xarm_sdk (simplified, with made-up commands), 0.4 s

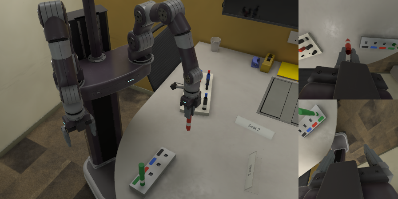R 342 -263 318, 0 0 -100, 0 -100 0, 94. L 411 234 237, 0 1 -100, 26 -96 -1, 18. Base. Camera 1148 -443 1184, -64 40 -65, 54 84 -1
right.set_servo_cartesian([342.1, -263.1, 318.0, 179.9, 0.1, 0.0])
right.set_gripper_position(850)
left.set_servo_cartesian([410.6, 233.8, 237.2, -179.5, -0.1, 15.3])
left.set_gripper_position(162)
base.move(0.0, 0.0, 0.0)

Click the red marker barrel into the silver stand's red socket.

right.set_servo_cartesian([342.0, -263.3, 317.9, 179.9, 0.1, 0.0])
left.set_servo_cartesian([444.7, 130.8, 235.3, -179.8, -0.2, 9.0])
left.set_gripper_position(0)
base.move(0.0, 0.1, 0.0)
